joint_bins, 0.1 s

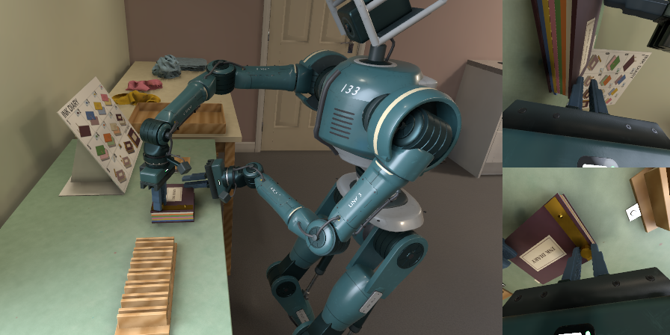R joints 91 13 -110 65 -81 73 -102, 559 -78 56, 1 -1 -100, 47 88 -1, 18. L joints 24 -7 -69 84 -45 -52 -22, 472 -187 56, 90 -38 -23, 21 -8 97, 11. Torso joints 395. Base. Camera 572 801 604, -26 -86 -45, -96 26 5

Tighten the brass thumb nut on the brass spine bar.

130 126 123 127 132 126 168 20 128 128 128 128 127 128 129 29 129 128 128 128
